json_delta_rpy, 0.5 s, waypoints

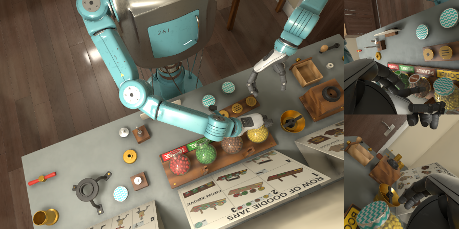R 552 144 956, 7 35 -93, 15 92 36, 68, tips 15 5 125, 21 89 126, 4 89 126. L 483 197 1095, 70 -1 -71, 39 84 37, 68, tips 16 -5 124, 21 -88 125, 4 -89 125. Base. Camera 716 -198 1853, -34 8 -94, 37 93 -6

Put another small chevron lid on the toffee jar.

{"right": {"position": {"x": -148.1, "y": -62.1, "z": -18.8}, "rotation": {"roll": -16.3, "pitch": 0.9, "yaw": 29.2}, "grip": 0.72, "thumb": {"thumb_x": 0.1, "thumb_y": 0.0, "thumb_z": 0.0}, "index": {"index_x": -0.1, "index_y": 0.3, "index_z": 0.0}, "middle": {"middle_x": 0.1, "middle_y": 0.8, "middle_z": 0.0}}, "left": {"position": {"x": 28.4, "y": 22.7, "z": 16.9}, "rotation": {"roll": -19.7, "pitch": 9.1, "yaw": 20.3}, "thumb": {"thumb_x": -0.2, "thumb_y": 0.4, "thumb_z": 0.0}, "middle": {"middle_x": 0.0, "middle_y": 0.0, "middle_z": -0.1}}}
